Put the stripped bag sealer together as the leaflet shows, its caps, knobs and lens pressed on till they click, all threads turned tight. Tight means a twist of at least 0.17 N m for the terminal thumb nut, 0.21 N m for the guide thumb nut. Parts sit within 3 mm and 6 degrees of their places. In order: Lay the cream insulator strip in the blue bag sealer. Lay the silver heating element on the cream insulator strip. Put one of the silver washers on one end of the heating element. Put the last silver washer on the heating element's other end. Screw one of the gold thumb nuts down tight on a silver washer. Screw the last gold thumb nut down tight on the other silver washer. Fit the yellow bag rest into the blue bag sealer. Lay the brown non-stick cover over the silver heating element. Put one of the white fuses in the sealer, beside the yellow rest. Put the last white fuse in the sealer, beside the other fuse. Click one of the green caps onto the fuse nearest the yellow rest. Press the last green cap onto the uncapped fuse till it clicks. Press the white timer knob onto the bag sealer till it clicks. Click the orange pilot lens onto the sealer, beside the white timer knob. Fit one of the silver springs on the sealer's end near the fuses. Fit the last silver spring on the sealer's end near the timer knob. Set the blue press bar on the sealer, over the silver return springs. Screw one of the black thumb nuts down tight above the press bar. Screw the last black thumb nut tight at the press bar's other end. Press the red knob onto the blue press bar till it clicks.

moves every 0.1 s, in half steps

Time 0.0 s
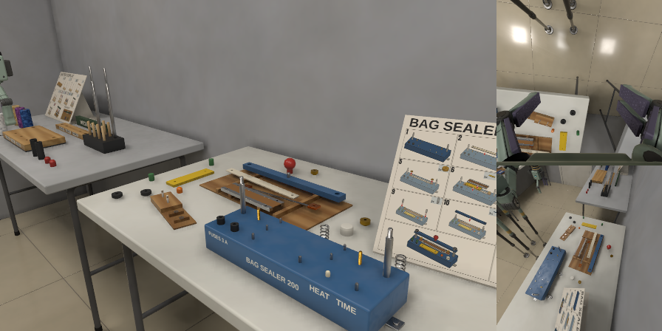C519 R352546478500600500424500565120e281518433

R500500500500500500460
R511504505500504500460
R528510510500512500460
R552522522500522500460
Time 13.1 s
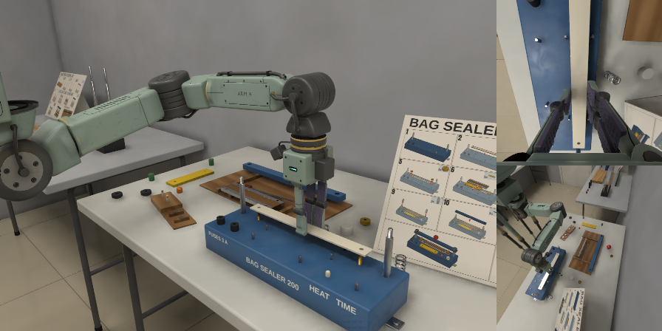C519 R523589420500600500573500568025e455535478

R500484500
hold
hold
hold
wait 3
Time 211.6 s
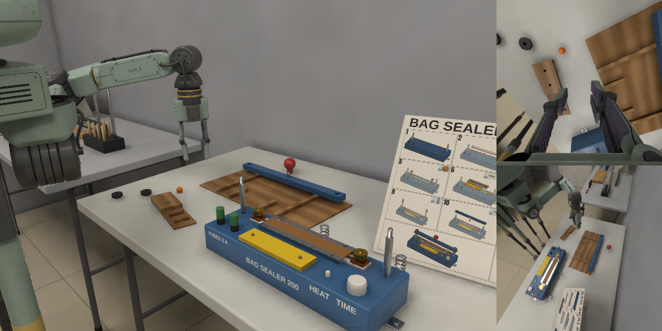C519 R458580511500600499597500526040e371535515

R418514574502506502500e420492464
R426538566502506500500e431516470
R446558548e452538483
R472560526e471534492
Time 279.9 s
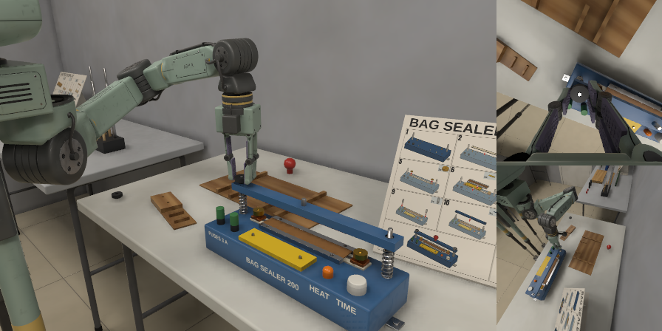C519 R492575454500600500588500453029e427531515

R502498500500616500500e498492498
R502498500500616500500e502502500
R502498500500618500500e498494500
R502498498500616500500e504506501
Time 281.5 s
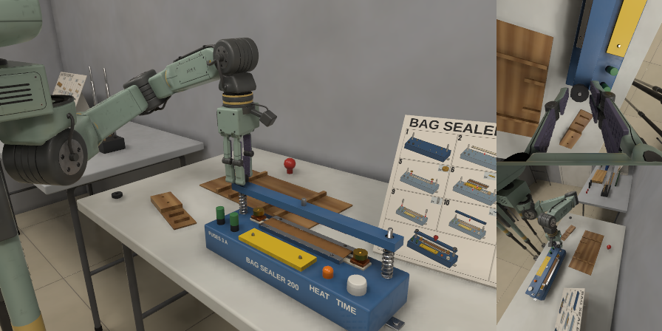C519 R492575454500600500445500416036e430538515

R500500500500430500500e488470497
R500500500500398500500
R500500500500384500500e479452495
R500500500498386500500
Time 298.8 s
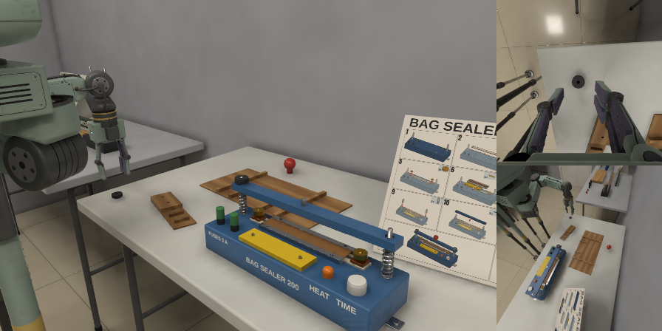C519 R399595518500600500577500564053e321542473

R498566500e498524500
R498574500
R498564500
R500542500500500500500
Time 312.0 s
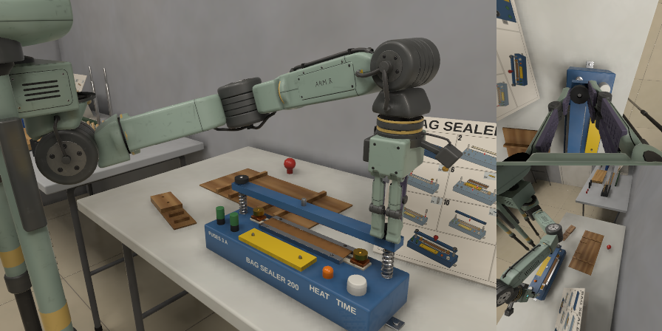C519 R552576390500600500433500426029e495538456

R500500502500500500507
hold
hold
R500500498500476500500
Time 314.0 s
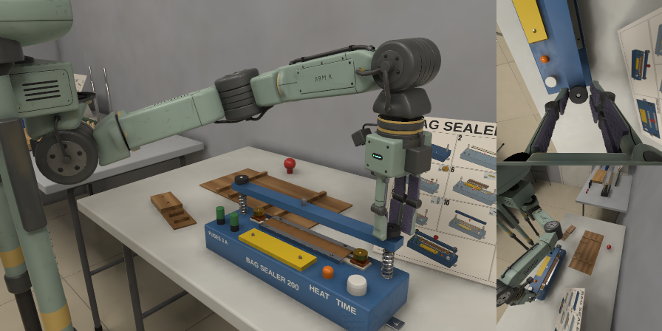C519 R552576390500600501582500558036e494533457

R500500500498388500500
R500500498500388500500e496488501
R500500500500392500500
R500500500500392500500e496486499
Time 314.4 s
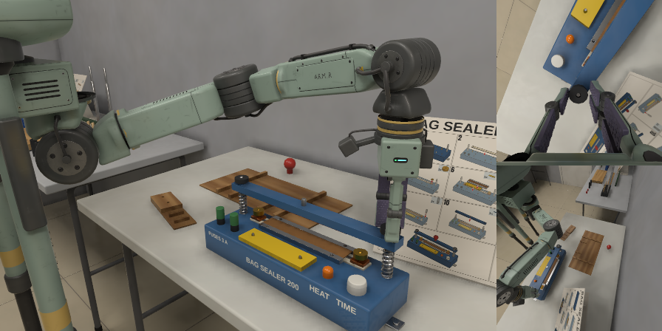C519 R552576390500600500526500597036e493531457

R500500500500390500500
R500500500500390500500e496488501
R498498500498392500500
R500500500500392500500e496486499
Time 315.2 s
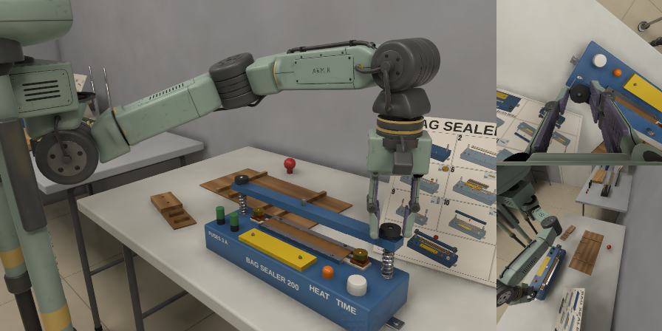C519 R552576390500600500402500518036e492526457

R500500500500390500500e494484499
R500500500500412500500
R500498500500456500500
hold
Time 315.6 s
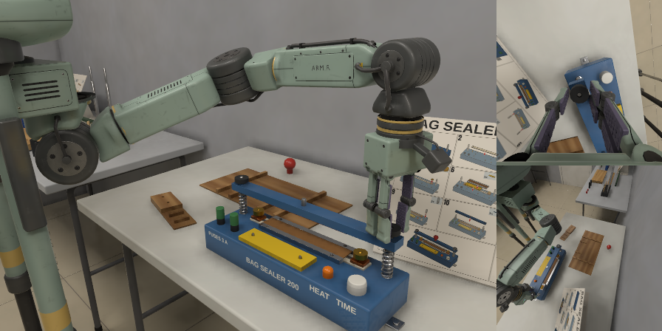C519 R551576390500600500408500460036e491524456

R500500500500500500500
R500500500500500500484
hold
hold
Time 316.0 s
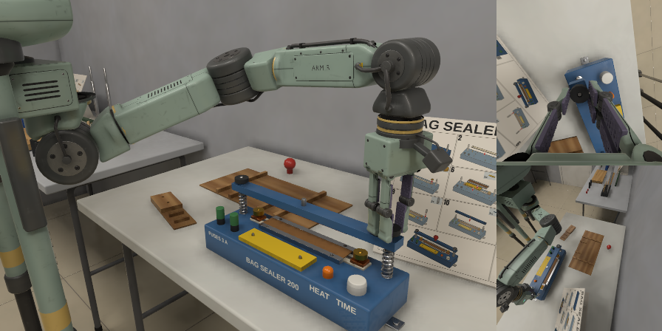C519 R551576390500600500409500459030e491524456

hold
hold
hold
hold
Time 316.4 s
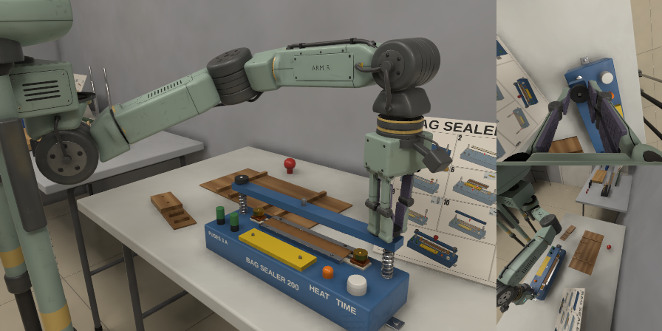C519 R551576390500600500409500460029e491524456

hold
R500500500500522500500
R500500500500564500500e502506502
R500500500500598500500
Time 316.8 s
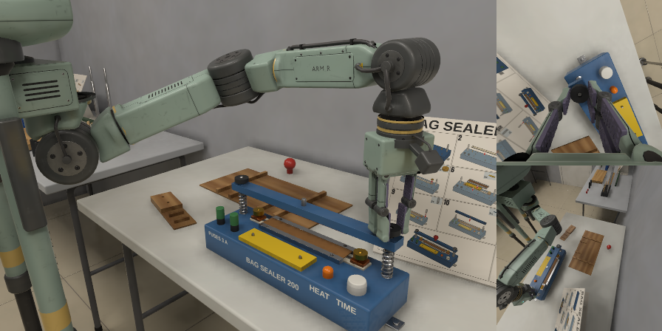C519 R552576390500600500401500487029e491525456

R500500500500610500500
R500500500500610500500e503514503
R500500500500608500500
R498500500500610500500e502510502
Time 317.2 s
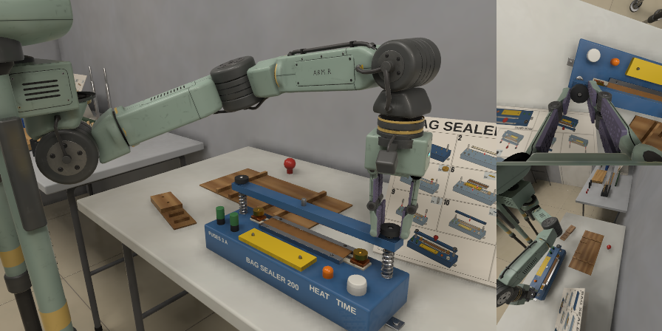C519 R552576390500600500420500560029e492528457

R498500502500610500500
R498500502500612500500e501510504
R498500502500610500500
R498500502500610500500
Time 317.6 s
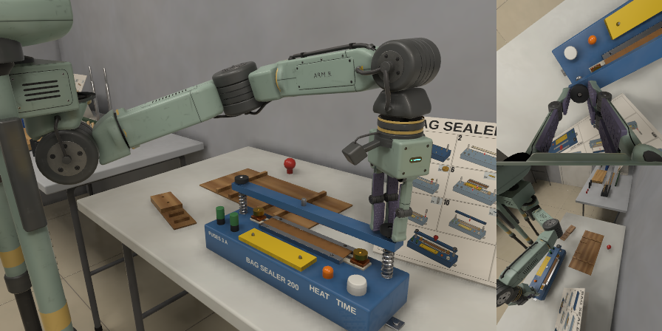C519 R552576389500600500487500599029e493530457

R500500502500608500500e502510502
R499500504500608500500
R499500504500608500500e502506502
R499500504500612500500
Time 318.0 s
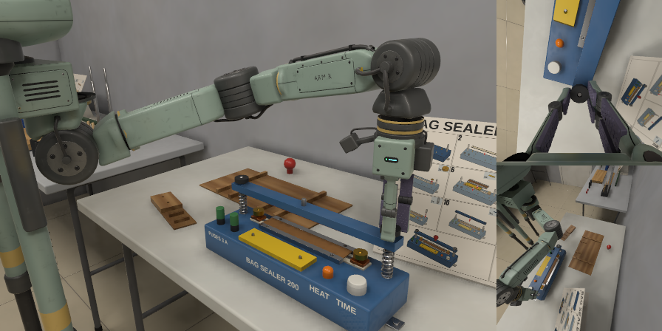C519 R552576389500600500560500580029e494533457

R499500504500610500500
R499500504502608500500e502506498
R501500504502610500500
R501500504500612500500e502504498
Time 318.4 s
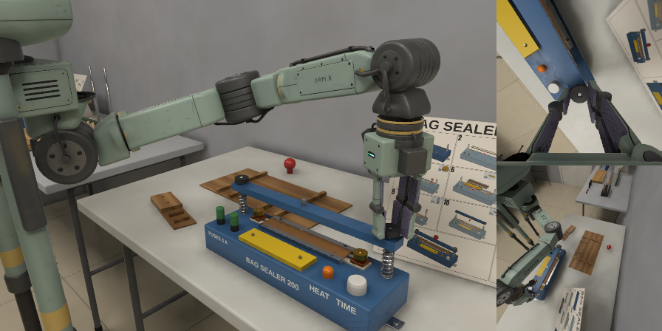C519 R551576389500600500599500515029e494535457

R501498504500610500500
R501498504500610500500e500504502
R501498504500610500500
R503498503500612500500e500502498
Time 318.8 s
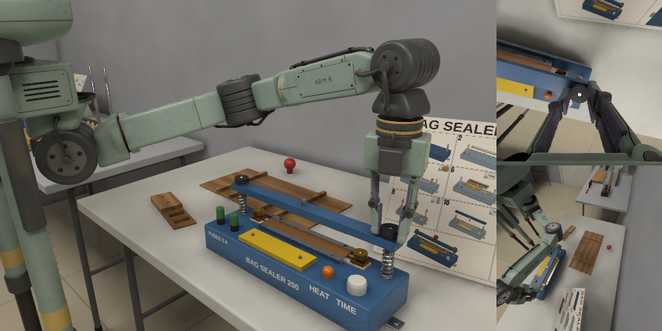C519 R551576390500600500580500440029e494536457

R503498503500610498500
R503498503500610498500
R503498503500608498500e500500502
R503498503500610498500
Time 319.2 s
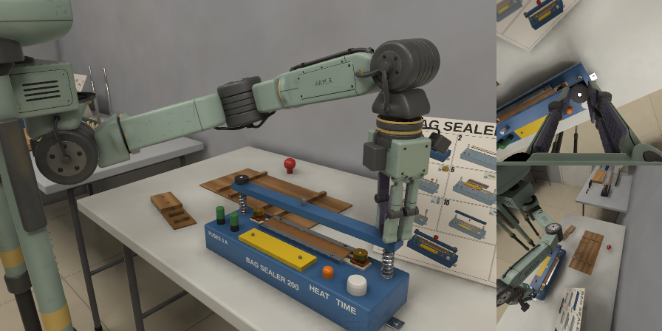C519 R551576390500600500524500403029e495537457

R504498501500608498500
R502498500500610500500e500506500
R502498500500608500500
R502498500500588500500
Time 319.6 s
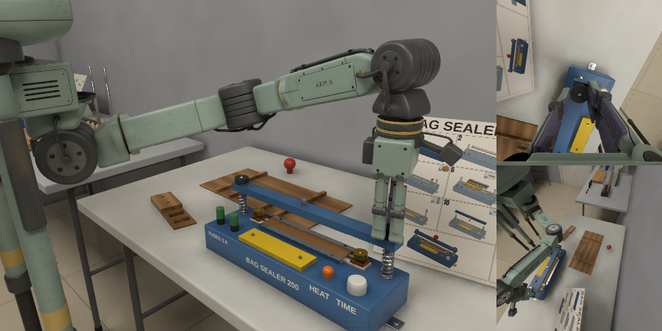C519 R551576390500600500442500418029e495538456

R502498500500546500500
hold
hold
hold
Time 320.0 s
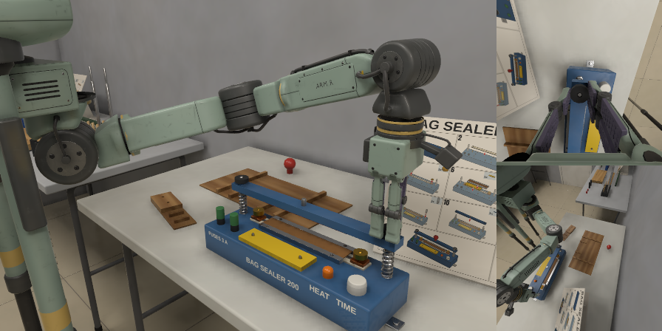C519 R551576390500600500433500426029e495539456

R502498500498500500510
R502498500498500500507
hold
hold
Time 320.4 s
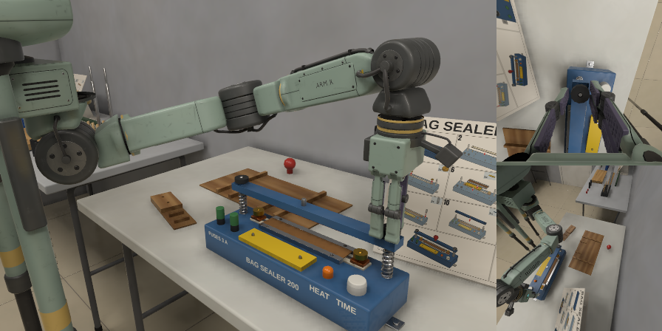C519 R552576390500600499433500426036e495539456

R498500500502476500500e498490500
R500500500502434500500
R500500500500404500500e498490502
R500500500500392500500e493474505
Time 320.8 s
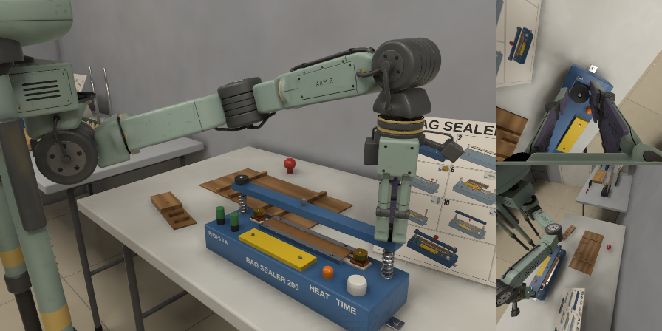C519 R552576390500600500465500406036e495538456

R500500500500388500500e490468506
R500498500500390500500
R500500500500390500500e498490500
R500500500500390500500
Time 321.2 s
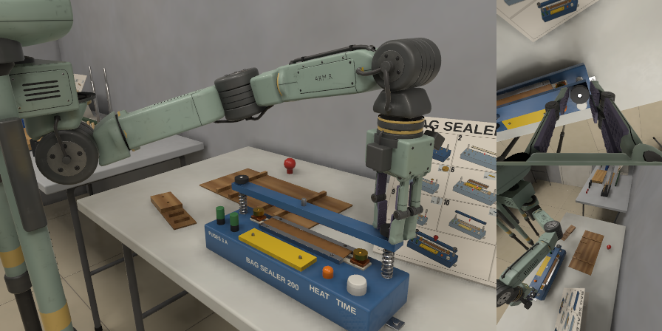C519 R552576390500600500551500414036e494533457

R500500500500390500500e495488503
R500500500500390500500
R500500500500390500500
R498500500500390500500e498490500
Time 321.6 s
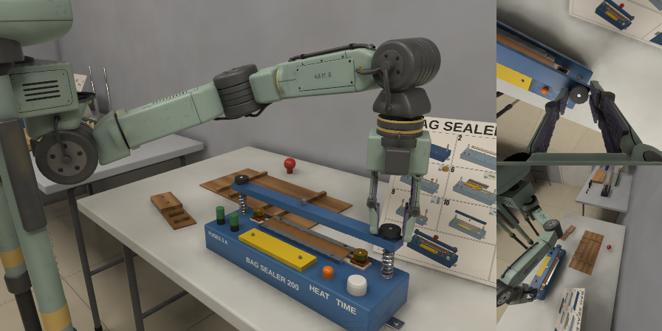C519 R552576390500600500597500474036e493532457

R500500500500390500500
R500500500500388500500e496484499
R500500500500392500500
R500498500500390500500
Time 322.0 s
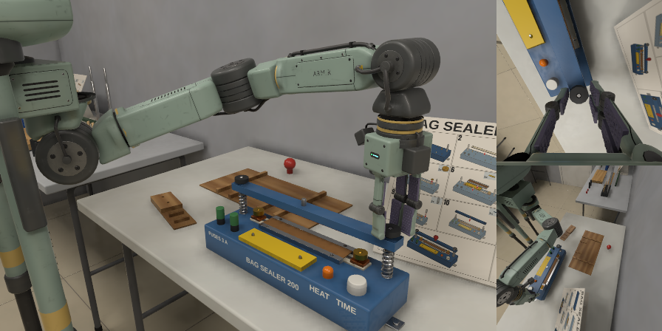C519 R551576390500600500586500550036e493529457

R500500500500388500500
R500500500500390500500
R500500500500390500500e496488499
R500500500500392500500
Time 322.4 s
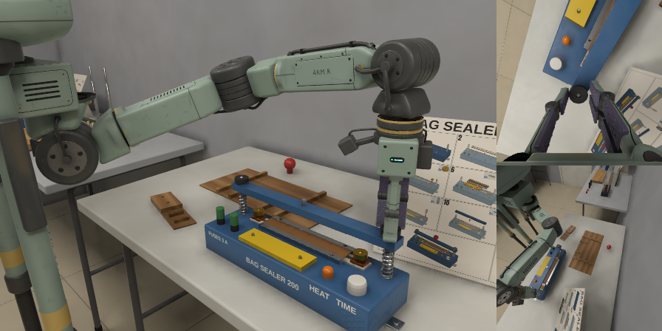C519 R551576390500600500535500594036e492528457

R500500500500392500500e497484497
R500500500500390500500
R500500498500390500500e494484499
R500500500500392500500
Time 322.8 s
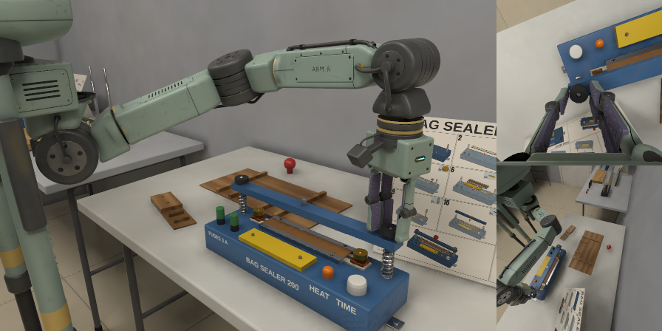C519 R552576390500600500450500586036e491525456

R500498500500392500500e495484497
R500500500500392500500
R500500500500390500500
R500500500500392500500
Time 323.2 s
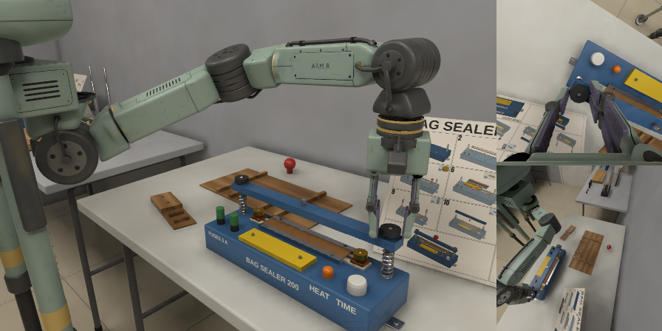C519 R551576390500600500404500527036e490522456

R500500500500390500500
R500500500500388500500e492482498
R500500500500414500500
R500498500500454498500
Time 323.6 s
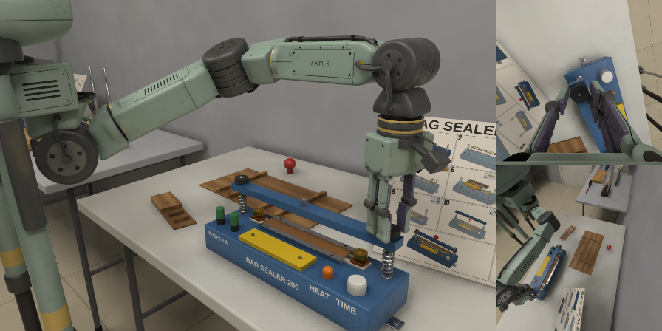C519 R551576390500600500408500461036e489520455

R500500500
hold
R500500500500500500485
R500500500
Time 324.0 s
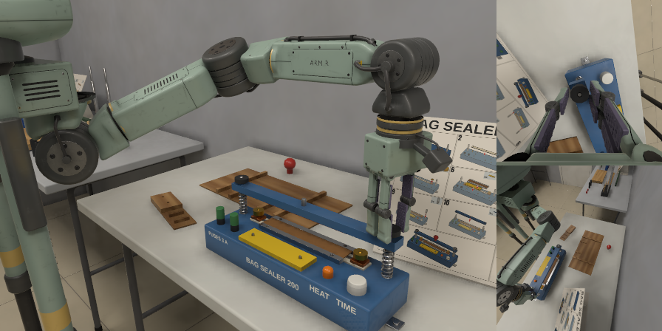C519 R551576390500600500409500459035e489519455

hold
hold
hold
hold
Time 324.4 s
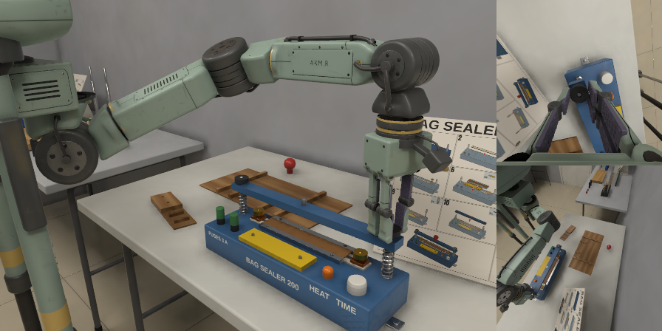C519 R551576390500600500409500459030e489519455

hold
hold
R502500500500524500500
R502500500500566500500e503510503
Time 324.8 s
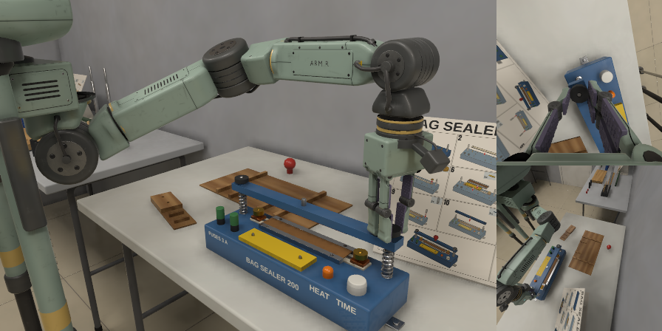C519 R551576390500600500407500464029e490520455

R502500500500598500500
R502500500500608500500e505518505
R500500500500608500500
R500500500500610500500e503514503
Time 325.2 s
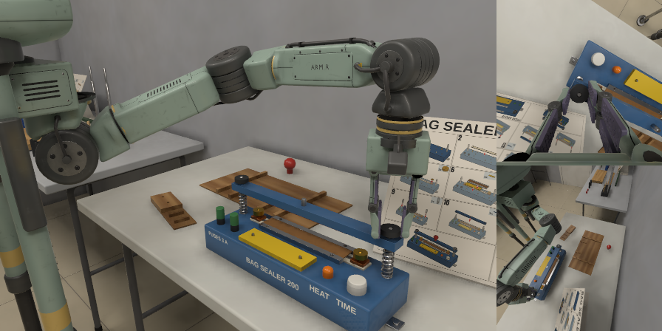C519 R551576390500600500410500543029e491523456

R500500502500612500500
R500500502500612500500e506514501
R500500502500610500500
R500500500500610500500e506514499
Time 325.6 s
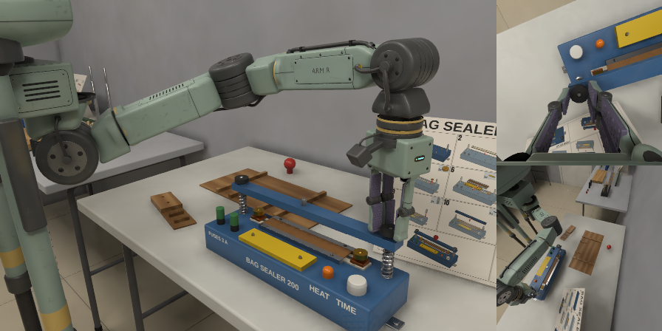C519 R551576390500600500459500591029e492526457

R500500502500608500500
R500500502500610500500e504510499
R500500502500612500500
R500500502500608500500e504510499
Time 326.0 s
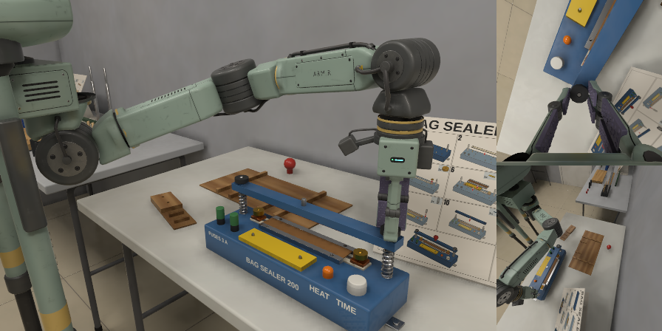C519 R552576390500600500544500590029e493529457

R500500502502610500500
R500500502500610500500e504510499
R500500502500610500500
R500500502500612500500e502506500
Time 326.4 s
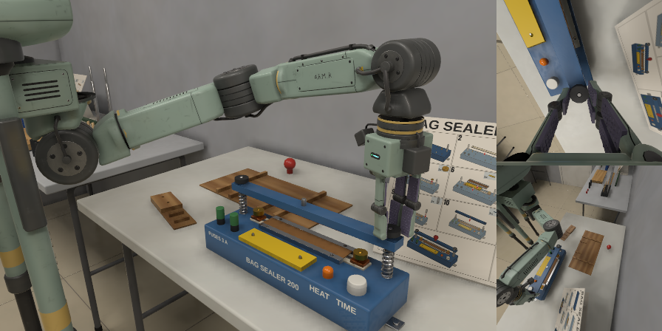C519 R551576390500600500591500541029e493532457

R500500502500608500500
R500500502500608500500
R502500502500608500500e500504500
R502498502500612500500
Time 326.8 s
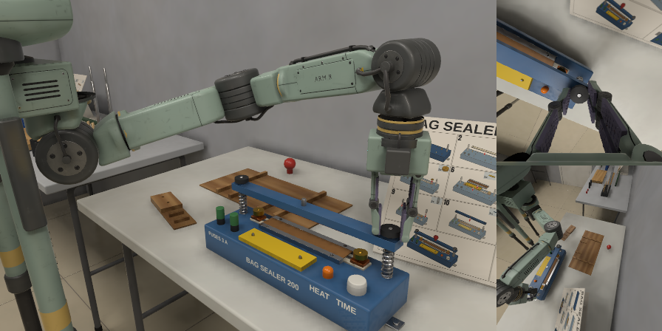C519 R551576390500600500590500457029e494534457

R500498500500610498500
R500498500500610498500e502508500
R500498502500610498500
R500498502500612500500e500504502
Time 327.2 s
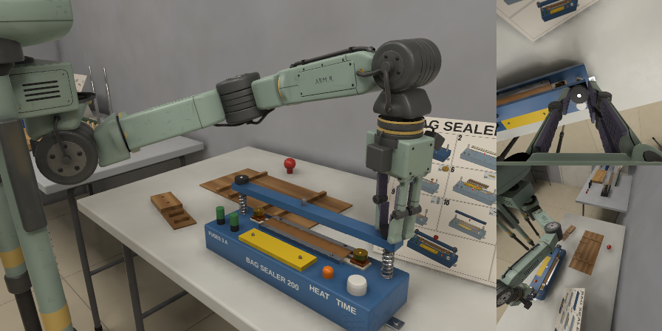C519 R552576390500600500534500406029e494535456

R500498502500610500500
R500498502500608500500e500504502
R500498502500610500500
R500498502500610500500e500504502
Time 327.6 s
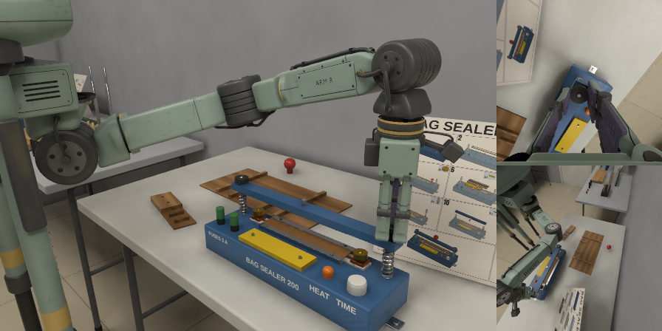C519 R552576390500600500458500409029e495537456

R500498502500588500500
R500498502500544500500
R500498502500514500500
hold
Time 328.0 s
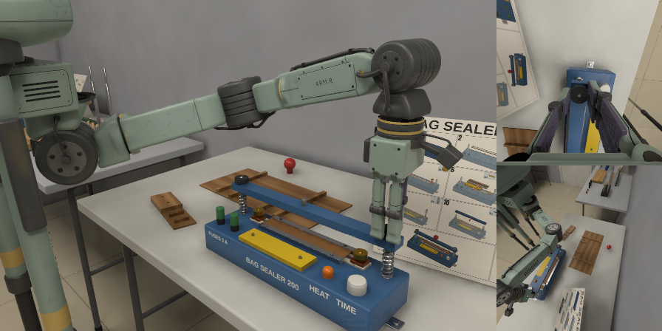C519 R552576389500600500433500426029e495537456

hold
R499498504500500500510
R499498504500500500507
hold
hold
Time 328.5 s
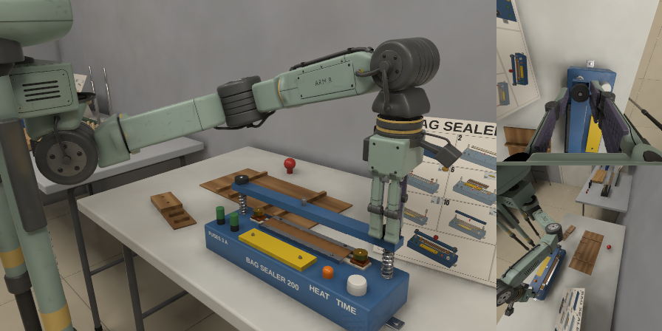C519 R551576390500600500433500426036e495537457

R500500498500476500500
R500500498500434500500e498492500
R500500500500402500500
R500500500500392500500
